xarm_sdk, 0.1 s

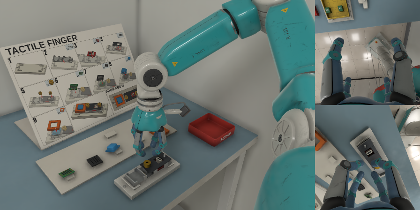R 292 -522 73, 0 0 -100, 46 89 0, 28, tips 0 -20 123, 20 0 123, 0 21 123, -20 0 123. L 416 -49 260, 0 0 -100, 0 -100 0, 126, tips 0 73 123, 73 0 123, 0 -73 123, -73 0 123. Camera 208 36 536, 10 -85 -51, -99 -14 4
right.set_servo_cartesian([291.9, -521.7, 73.3, -180.0, 0.1, 152.4])
right.set_gripper_position(187)
right.move_thumb(0.0, -20.4, 123.4)
right.move_index(20.2, 0.0, 123.3)
right.move_middle(0.0, 20.8, 123.5)
right.move_ring(-20.3, 0.0, 123.4)
left.set_servo_cartesian([415.5, -48.9, 260.5, -180.0, 0.1, 0.0])
left.set_gripper_position(850)
left.move_thumb(0.0, 72.7, 123.1)
left.move_index(72.8, 0.0, 123.1)
left.move_middle(0.0, -72.8, 123.1)
left.move_ring(-72.8, 0.0, 123.1)

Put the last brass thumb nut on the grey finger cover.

right.set_servo_cartesian([297.0, -558.5, 74.0, -180.0, 0.0, 177.4])
right.set_gripper_position(186)
right.move_thumb(0.0, -20.8, 122.9)
right.move_index(21.1, 0.0, 123.4)
right.move_middle(0.0, 20.7, 123.5)
right.move_ring(-19.6, 0.0, 123.4)
left.set_servo_cartesian([415.6, -49.5, 260.3, -180.0, 0.2, 0.0])
